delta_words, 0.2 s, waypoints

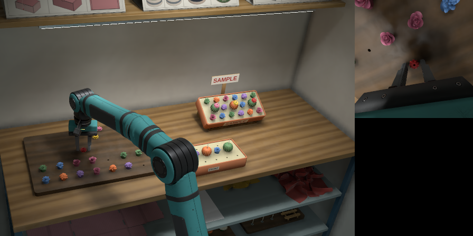R -275 1151 1517, 0 100 0, -99 0 -14, 34. Base. Camera 1190, 5 54 84, 100 -10 0

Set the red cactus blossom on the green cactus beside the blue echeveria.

R down 7 close 3 B500500500
